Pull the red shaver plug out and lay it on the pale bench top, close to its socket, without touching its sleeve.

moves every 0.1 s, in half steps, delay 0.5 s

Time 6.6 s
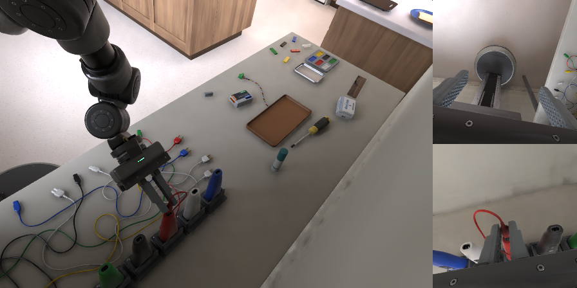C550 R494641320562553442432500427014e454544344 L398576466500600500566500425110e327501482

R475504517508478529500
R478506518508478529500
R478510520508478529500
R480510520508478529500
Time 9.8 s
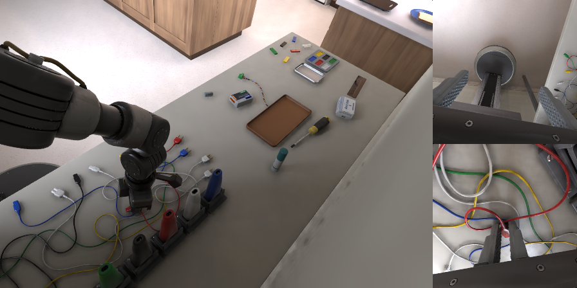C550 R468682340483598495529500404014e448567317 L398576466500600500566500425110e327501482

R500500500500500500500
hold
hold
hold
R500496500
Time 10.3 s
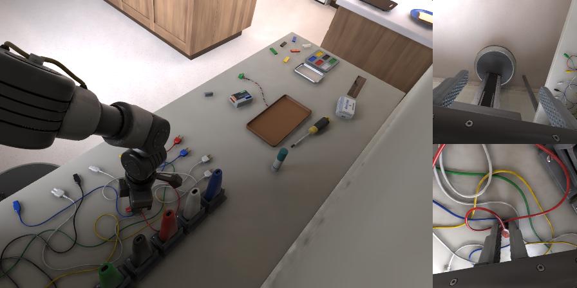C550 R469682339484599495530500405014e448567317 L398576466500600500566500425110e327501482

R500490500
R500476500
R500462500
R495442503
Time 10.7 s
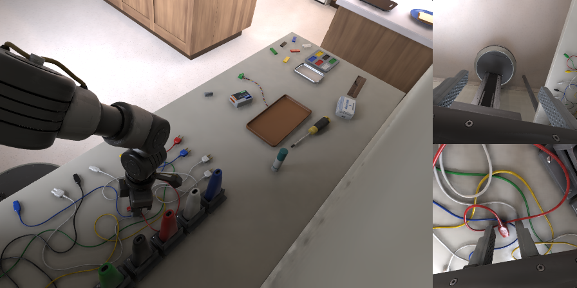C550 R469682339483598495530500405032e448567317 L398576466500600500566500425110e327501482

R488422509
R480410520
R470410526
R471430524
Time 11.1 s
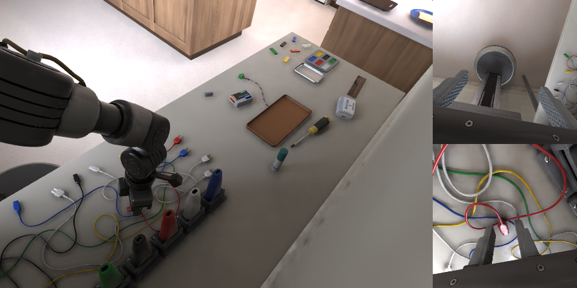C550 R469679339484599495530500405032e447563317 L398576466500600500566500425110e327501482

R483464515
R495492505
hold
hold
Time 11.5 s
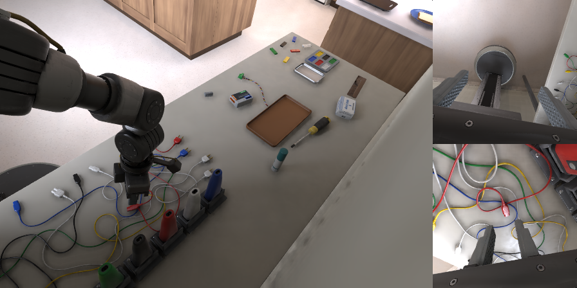C550 R466663342484599495530500405032e442549318 L398576466500600500566500425110e327501482

hold
hold
hold
R500500500
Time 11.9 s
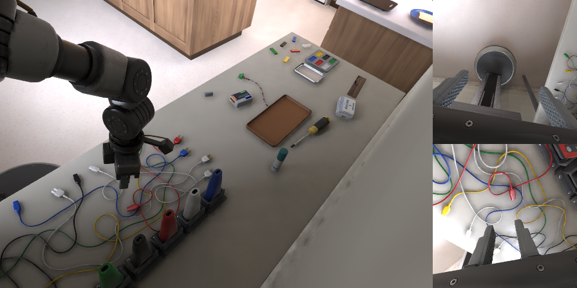C550 R463656345484599495530500405032e440545318 L398576466500600500566500425110e327501482

hold
hold
hold
hold
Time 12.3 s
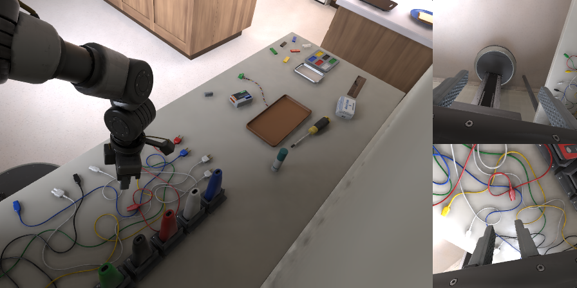C550 R463656345483598495530500405032e440545318 L398576466500600500566500425110e327501482

hold
hold
hold
hold
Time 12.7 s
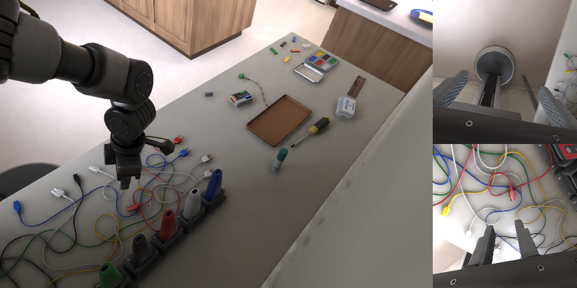C550 R463657344483598495530500405032e440545318 L398576466500600500566500425110e327501482

hold
hold
hold
hold
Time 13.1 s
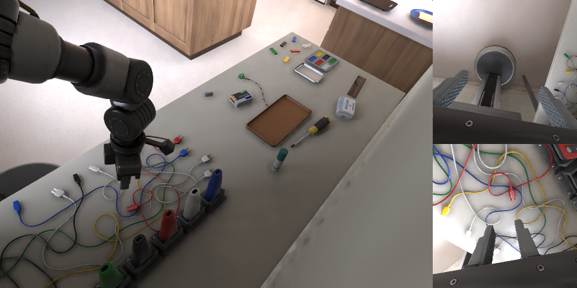C550 R463657345483598495530500405032e440545318 L398576466500600500566500425110e327501482

done
